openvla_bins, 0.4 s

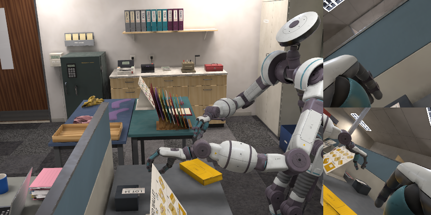R 226 182 2049, -37 89 -26, -49 -43 -76, 16, tips 22 32 154, 23 84 155, 9 54 92. L -32 303 1568, -57 80 21, 82 54 19, 27, tips 22 -34 153, 29 -81 155, 6 -82 155. Base. Camera 1714, -3 -96 -28

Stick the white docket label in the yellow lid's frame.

128 128 128 128 128 128 34 128 128 128 128 128 128 128 128 128 118 130 120 126 127 136 51 128 126 128 128 129 128 128 128 128 128 128 128
